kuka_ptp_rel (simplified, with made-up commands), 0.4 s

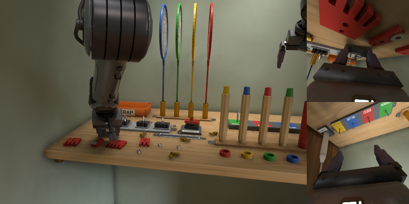R joints -2 18 0 123 -69 -79 88, 460 -256 268, 57 -8 -82, 16 99 2, 94. L joints -29 -9 24 96 -7 -24 1, 319 389 18, 63 23 -74, -34 94 0, 52. Torso joints 533. Base. Camera -450 80 318, 96 18 -22, 19 -98 1

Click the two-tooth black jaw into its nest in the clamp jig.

R: PTP_REL {A1 -0.01, A2 -0.10, A3 0.19, A4 0.01, A5 -0.16, A6 -0.01, A7 -0.07}
L: PTP_REL {A1 -0.01, A2 -0.07, A3 -0.06, A4 0.01, A5 0.06, A6 0.03, A7 -0.05}
L: GRIP(66.8)
